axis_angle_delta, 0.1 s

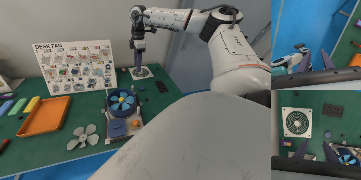R 497 -402 132, -1 1 -100, -87 49 1, 56. L 316 327 135, 0 0 -100, 100 1 0, 40. Base. Head -42 46. Camera 130 -54 444, 52 -46 -72, -67 -74 0

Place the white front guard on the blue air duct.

right position: 3.4 -4.8 -0.1; rotation: -0.73 -0.69 -0.01 0.8
left position: 0.0 0.0 0.0; rotation: -0.04 0.99 -0.12 0.1
head: 0.1 0.0
